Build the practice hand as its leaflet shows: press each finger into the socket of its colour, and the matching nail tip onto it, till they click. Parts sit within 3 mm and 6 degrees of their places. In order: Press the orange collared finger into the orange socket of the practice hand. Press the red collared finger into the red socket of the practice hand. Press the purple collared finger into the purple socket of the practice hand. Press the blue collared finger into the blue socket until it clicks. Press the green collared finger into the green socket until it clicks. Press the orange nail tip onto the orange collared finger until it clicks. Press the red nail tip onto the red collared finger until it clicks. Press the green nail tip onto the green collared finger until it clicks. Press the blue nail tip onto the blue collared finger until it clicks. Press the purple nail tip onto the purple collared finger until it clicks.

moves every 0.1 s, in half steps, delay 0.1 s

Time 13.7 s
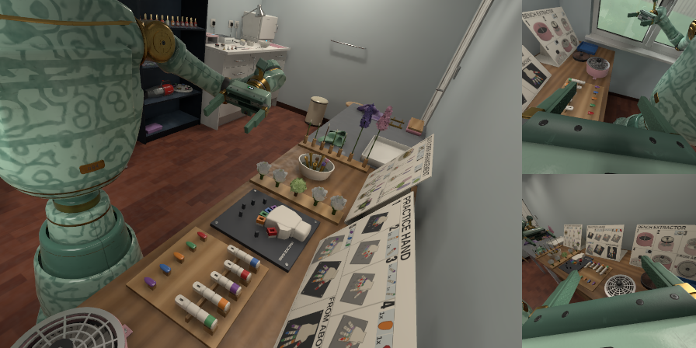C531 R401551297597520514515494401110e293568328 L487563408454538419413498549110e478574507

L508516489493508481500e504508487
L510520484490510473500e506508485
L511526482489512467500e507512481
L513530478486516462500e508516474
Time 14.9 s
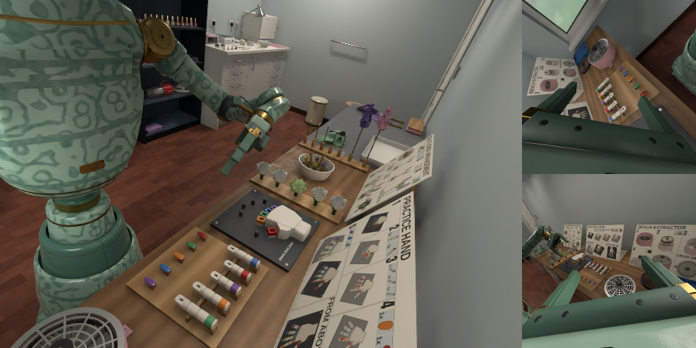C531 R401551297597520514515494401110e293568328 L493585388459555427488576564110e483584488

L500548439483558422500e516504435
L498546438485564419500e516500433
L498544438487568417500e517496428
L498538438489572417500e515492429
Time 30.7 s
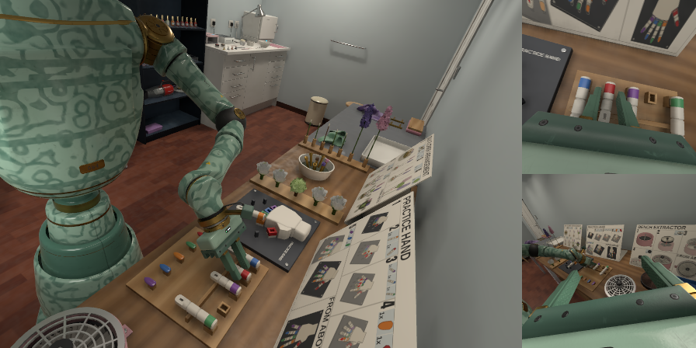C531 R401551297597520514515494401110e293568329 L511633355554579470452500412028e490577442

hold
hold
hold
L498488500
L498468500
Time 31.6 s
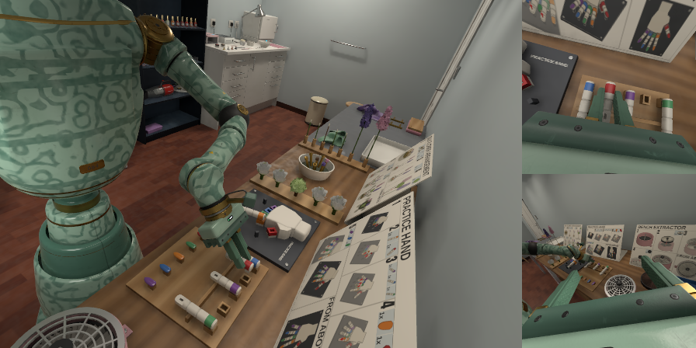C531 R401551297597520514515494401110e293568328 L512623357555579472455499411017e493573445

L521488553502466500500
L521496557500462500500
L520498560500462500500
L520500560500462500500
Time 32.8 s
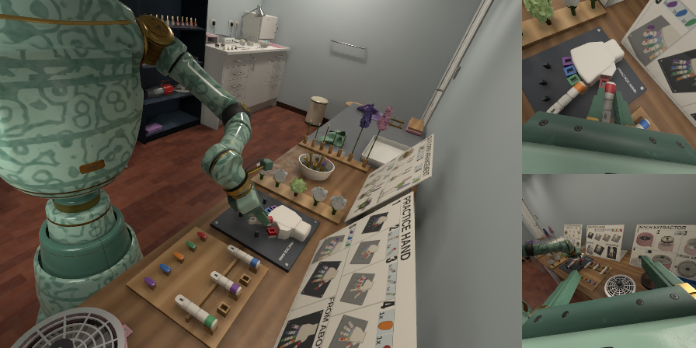C531 R401551297597520514515494401110e293568328 L523621390559579516526500403017e493577454

L501512506
L498508502
hold
hold
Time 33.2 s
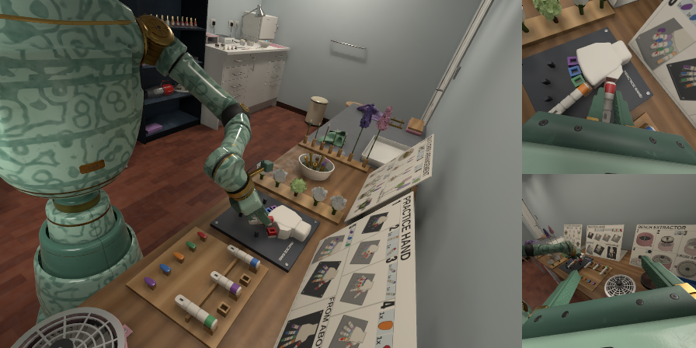C531 R401551297597520514515494401110e293568328 L524623392559579518530500404017e492578455

hold
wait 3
L511508502
L519518505
L517522505
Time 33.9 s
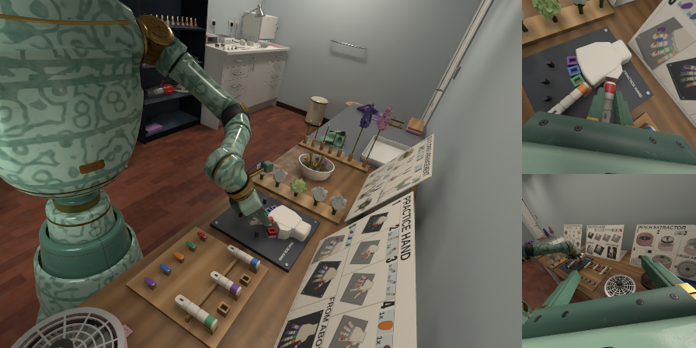C531 R401551297597520514515494401110e293568328 L525624392559579518529500404017e492578455

L511520502
L504518501
L500516502
L498516500
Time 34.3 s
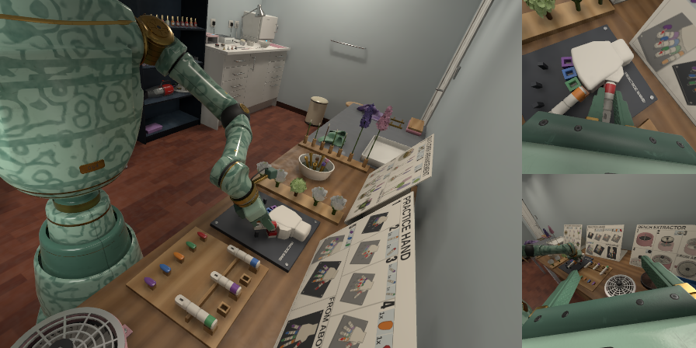C531 R401551297597520514515494401110e293568328 L527628393559579518530500404017e492578455

L498522500
L500530500499500504500
L500524500499500506500
L500526502499500506500
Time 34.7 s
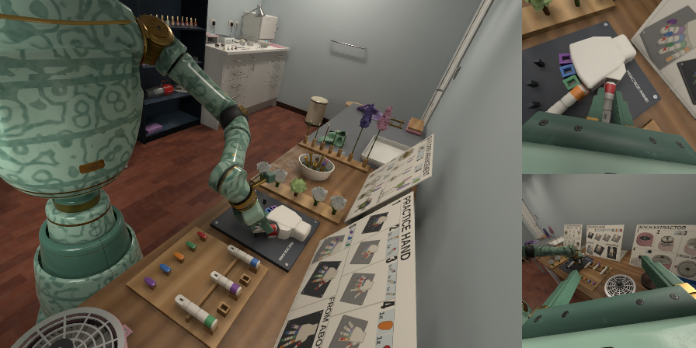C531 R401551297597520514515494401110e293568328 L527631393559579518529500404017e491579455

L500532502497500507500
hold
L500530502
L500522500501500506500
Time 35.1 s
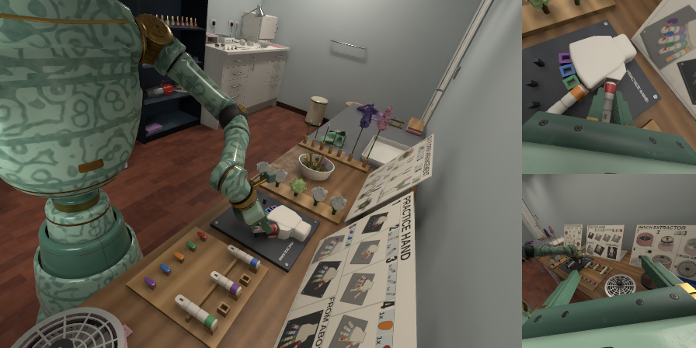C531 R400551297597519514515494401110e293568329 L527631393559579517529499404017e491579455

L500512500501500504500
L500502500
L500494500500500502500
L500494500500500500500
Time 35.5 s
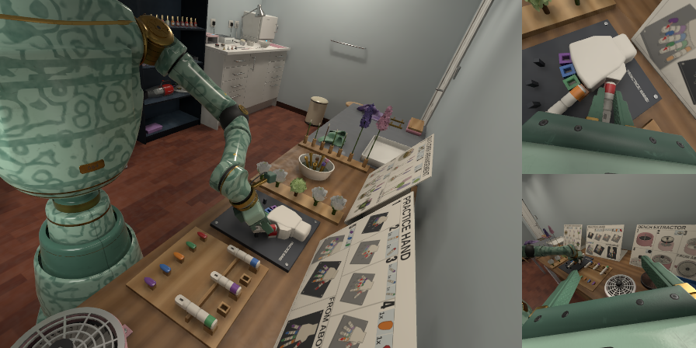C531 R401551297597520514515494401110e293568328 L527631393558579518529500404017e491579455

hold
L500492500
hold
L500492500500500500510
L500492500500500500504
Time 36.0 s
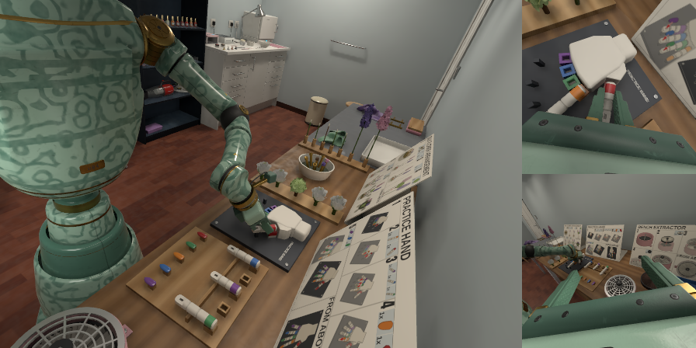C531 R401551297597520514515494401110e293568328 L527631393558579518529500404017e491579455

L498494500
L498482500
L497464496500502500500e510486500
L488460476500510500500
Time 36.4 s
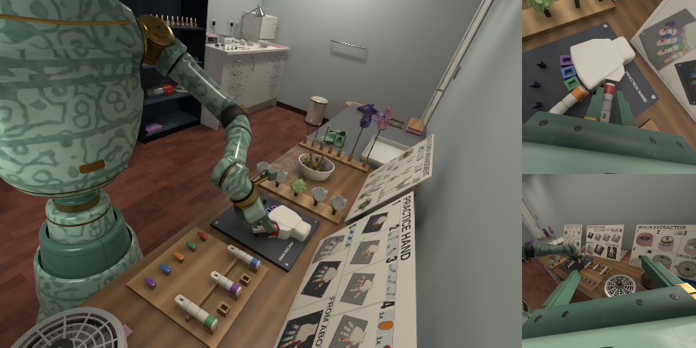C531 R401551297597520514515494401110e293568328 L527628393558579518529500404021e492578455

L478470453500520500500
L474484437500530500500
L471494432500534500500
L469498430500534500500
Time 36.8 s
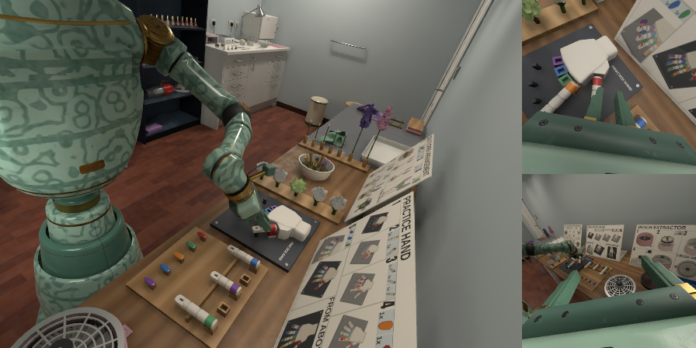C531 R401551297597520514515494401110e293568328 L523622382561579508513500401021e493576450

L469500430500536500500
L469500430500536500500
L469500430500536500500
L469498430498536498500
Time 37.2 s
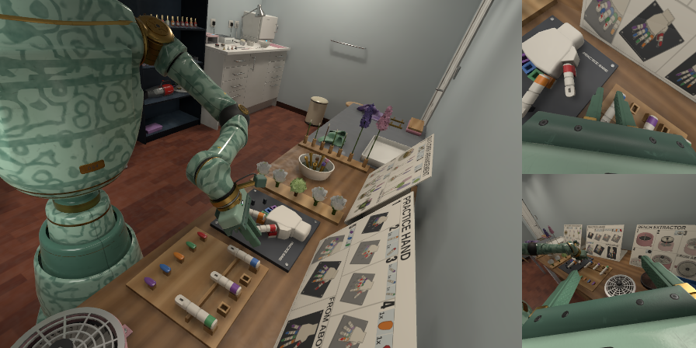C531 R401551297597520514515494401110e293568328 L517622369561579494490500401021e492576444

L469498430498536500500
L467500432500536500500
L467502434500534500500
L473506444498526500500
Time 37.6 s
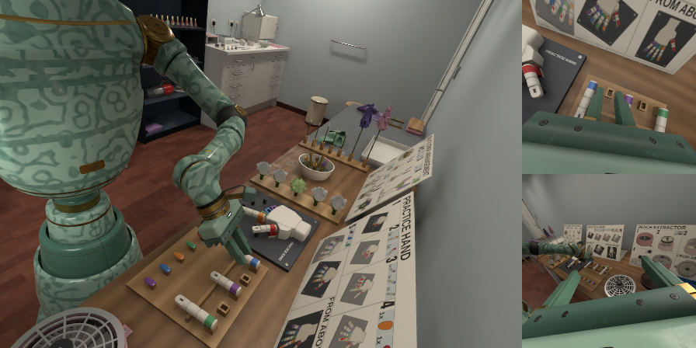C531 R401551297597520514515494401110e293568328 L510622354557579479464501407021e490574437

L479512459498516500500
L489514480498508500500
L495514493
L500510500
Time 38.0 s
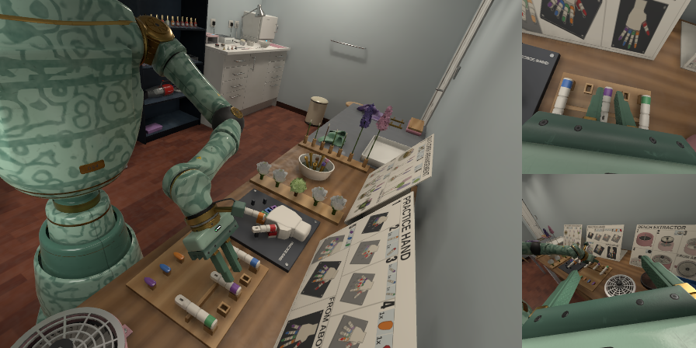C531 R401551297597520514515494401110e293568328 L506625345554579471452500412021e488574432

hold
hold
hold
L498516502500500500507
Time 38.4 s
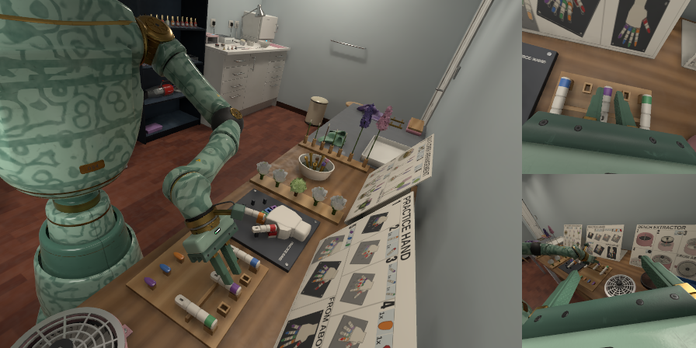C531 R401551297597520514515494401110e293568328 L506625345554579470452500412021e488575432

L498530502
L498532500
L500526500
L500520500
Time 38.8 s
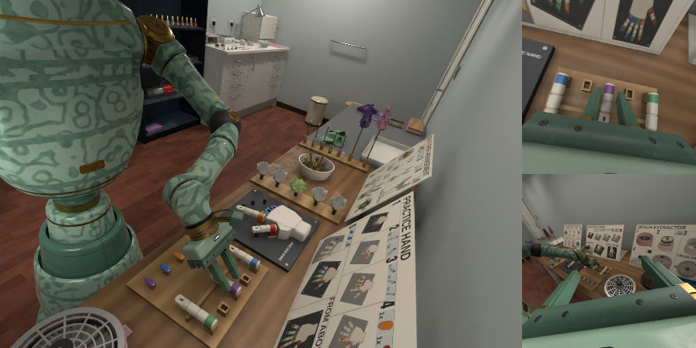C531 R401551297597520514515494401110e293568328 L505631345554579470452500412028e487576432

L500512502
L498506500
L500502500
hold
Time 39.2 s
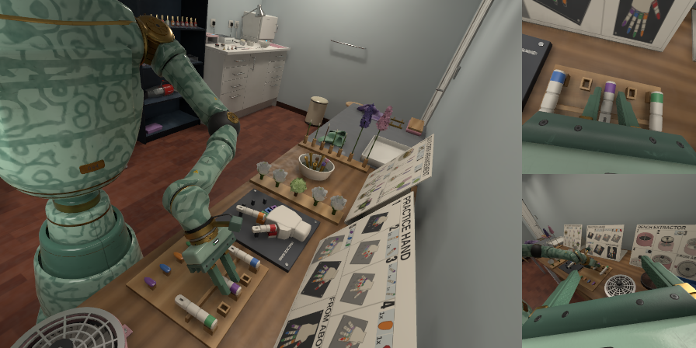C531 R401551297597520514515494401110e293568328 L505634345554579470452500412028e486577432

hold
L500500502500500500472
hold
hold
hold
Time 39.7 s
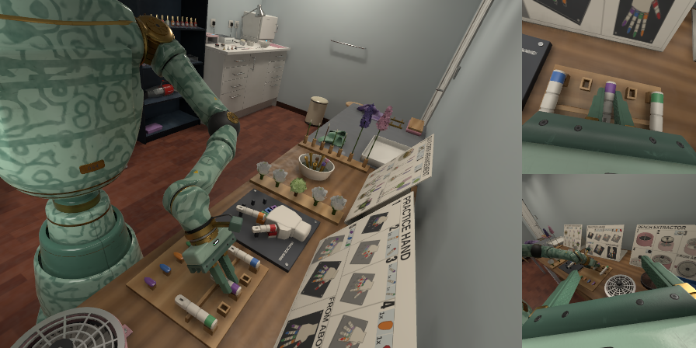C531 R401551297597520514515494401110e293568328 L506634345554579470452500412017e486577432

L500496500
L500478500
L501456504
L505444521500502500500
L513444543500506500500
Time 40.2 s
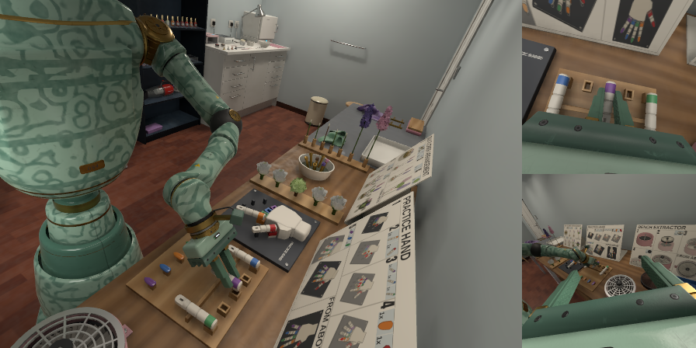C531 R401551296597520514515494401110e293568328 L506628346554579470452500413017e487576433

L523464569500510500500
L531484592500514500500
L533496602500516500500
L531498604502516500500
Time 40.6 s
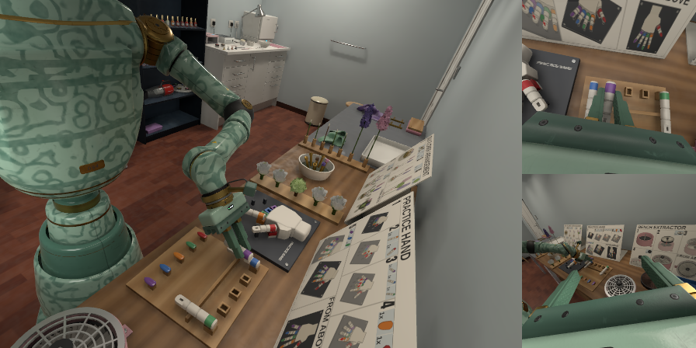C531 R401551297597520514515494401110e293568328 L512621364551578464443500418017e496572455

L531500606502516500500
L531500606500516502500
L533500606500516502500
L533498606500516500500
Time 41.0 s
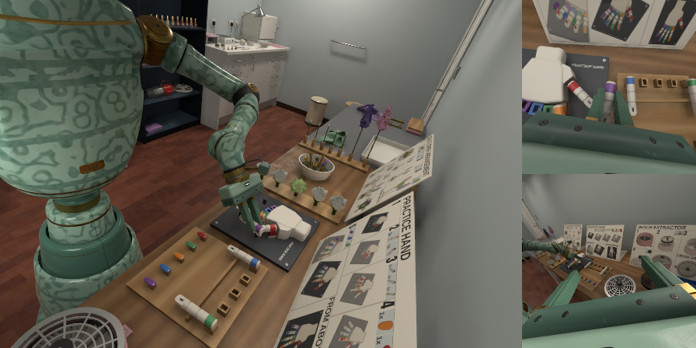C531 R401551297597520514515494401110e293568328 L517621384547579460435500424017e498567474

L531498604500516500500
L531500604502518500500
L531500604502518500500
L531498602500516500500
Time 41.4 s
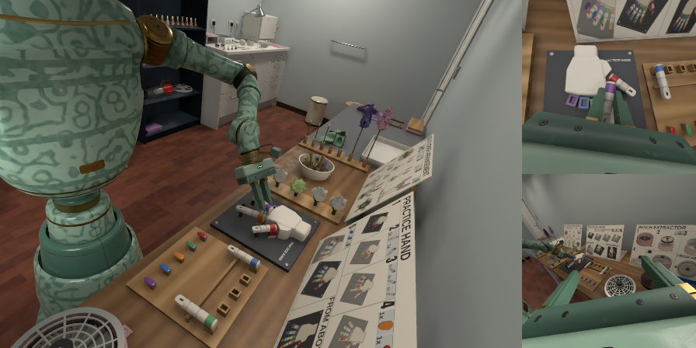C531 R401551297597520514515494401110e293568328 L524621406542579455426500433017e493557497

L526502589500512500500
L521506570500510500500
L510510539
L505514515
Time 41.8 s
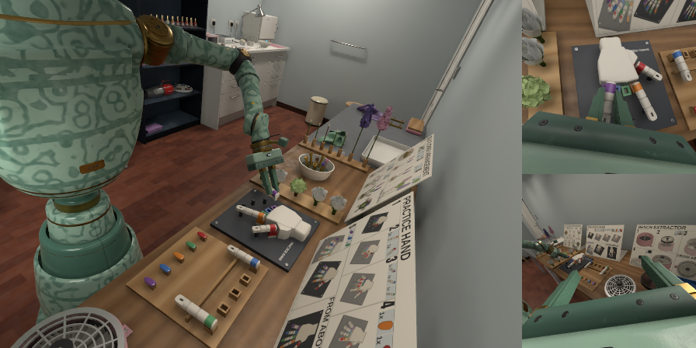C531 R401551297597520514515494401110e293568328 L530622423538578451421500439017e487548511

L501512504
hold
hold
L500500498
hold
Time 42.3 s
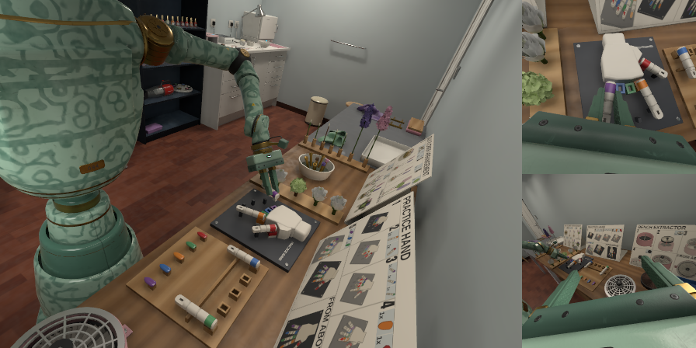C531 R401551297597520514515494401110e293568328 L530624424538579451421500439017e486548512

L500500500
L500498502500502500500
hold
L500500500
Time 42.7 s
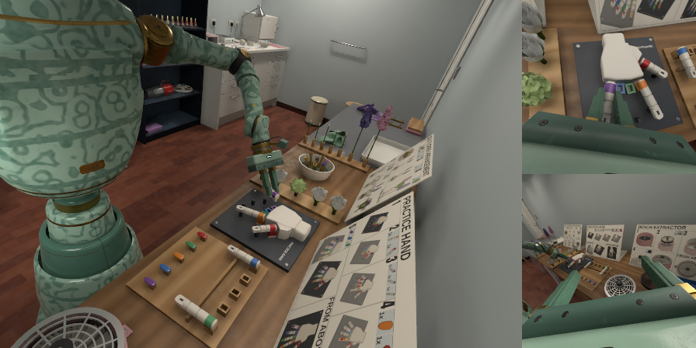C531 R401551297597520514515494401110e293568328 L530624424537579451420500440017e486548512

hold
hold
L503506493
L506516487
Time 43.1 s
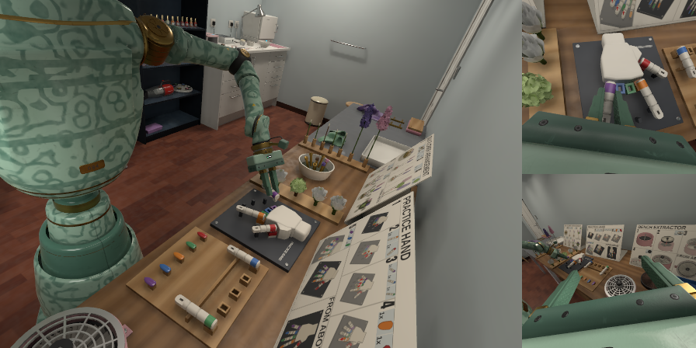C531 R401551297597520514515494401110e293568328 L530624424537579451420500440017e486548511

L506522487
L503520493
L502516498
L500514500
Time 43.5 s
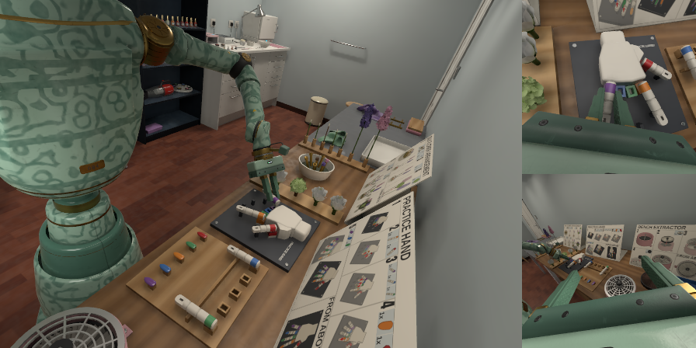C531 R401551297597520514515494401110e293568328 L531628422537579451420500440017e488551508

L500516500
L500520500
L498522500502500502500
L498520502505498503500
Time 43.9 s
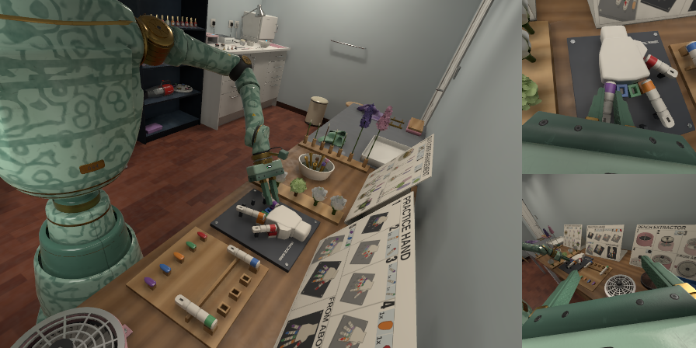C531 R401551297597520514515494401110e293568328 L531632421537579450420500440017e488553507

L498526502
L498530502507500507500
hold
hold
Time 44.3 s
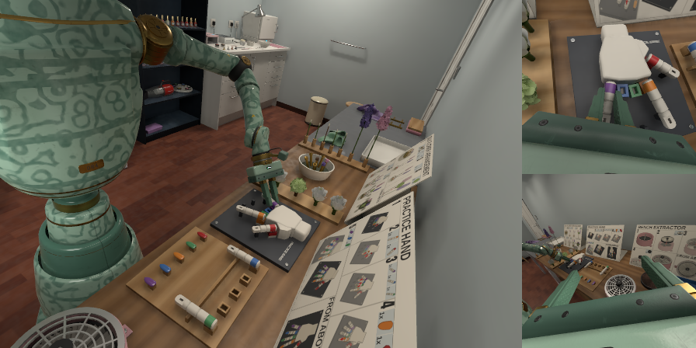C531 R400551297597519514515494401110e293568328 L531632421537579451420500439017e488553507

L498520500504500501500
L498510500502500502500
L498500500
L498492500500500500500
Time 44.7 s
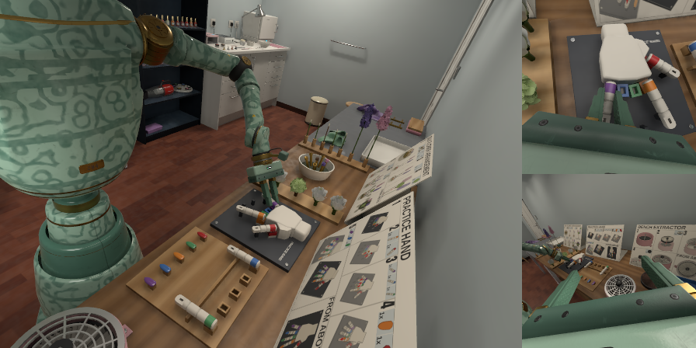C531 R401551297597520514515494401110e293568328 L531632421537579451421500439017e488553507

L498490500
hold
hold
L498490500500502500510
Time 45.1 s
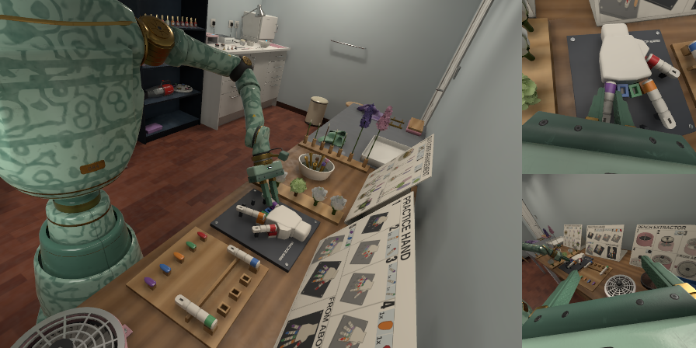C531 R401551297597520514515494401110e293568328 L531632421537579452421500439017e488553507

L498490500500502500504
L498490502500500498500
L498500502
L500492500
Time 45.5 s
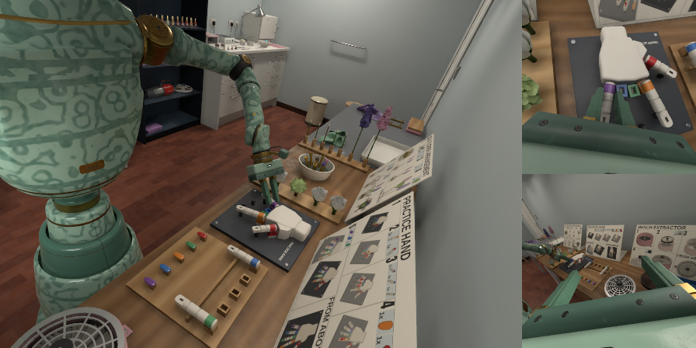C531 R401551297597520514515494401110e293568328 L531630421537579451420500440021e488552508

L500470500
L494458485500496502500
L483458454500490502500
L474472427500486500500e527518455
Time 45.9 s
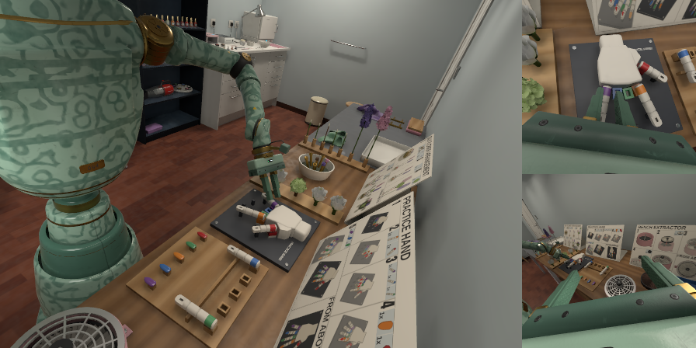C531 R401551297597520514515494401110e293568328 L530624419538579452422500438021e488550508

L469486410500480500500
L466496404500478502500
L464500402500476502500
L464500402502476500500
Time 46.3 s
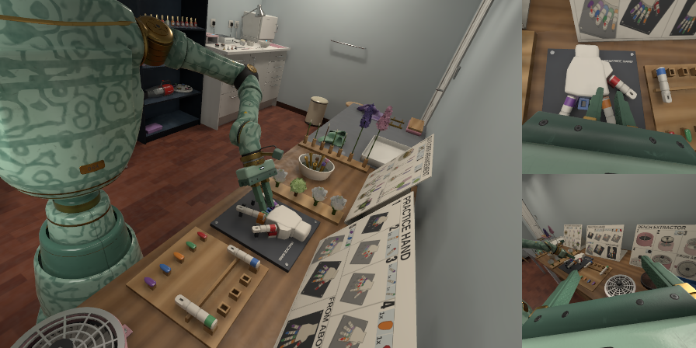C531 R401551297597520514515494401110e293568328 L522622398544580459433499426021e496560490

L464500402502478500500
L464498404500478500500
L464498404500478502500
L466504416500480502500
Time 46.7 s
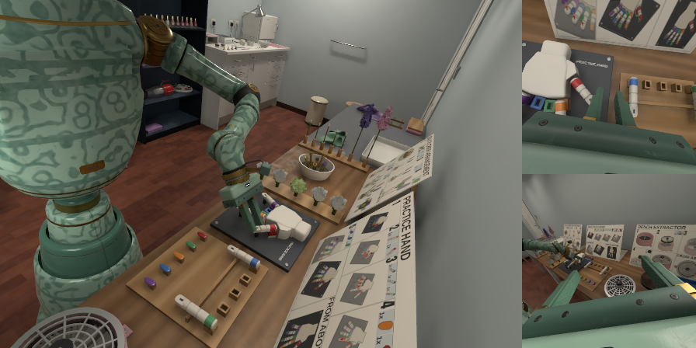C531 R401551297597520514515494401110e293568328 L516622379549581467444500417021e498567472

L473512433500486500500
L483518460500492500500
L492516485
L498512498
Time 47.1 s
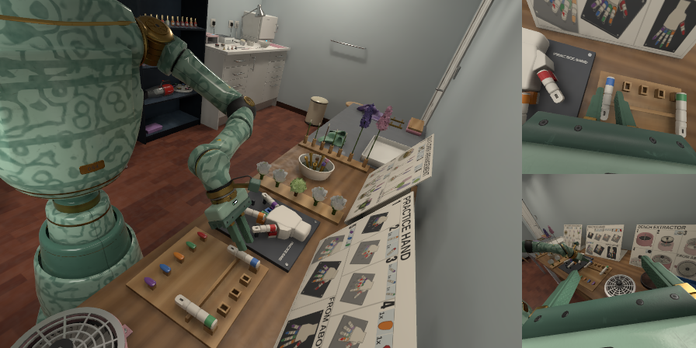C531 R401551296597520514515494401110e293568328 L511624367551581472452500412021e496572454

hold
L500502500
hold
hold
L500500502
